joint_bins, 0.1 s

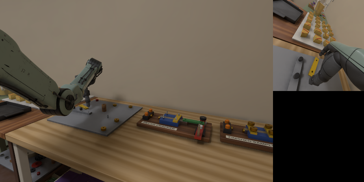R joints -16 42 72 29 -90 -48, 708 293 48, 0 0 -100, 34 94 0, 67, tips 19 -3 148, 20 115 150, 8 52 89, -13 48 79. Torso joints 577. Base. Camera -17 -432 362, 87 43 -24, 44 -90 0

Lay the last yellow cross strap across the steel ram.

128 128 127 128 129 127 149 128 128 128 128 128 128 128 128 128 128 128 128 128 128 128 128
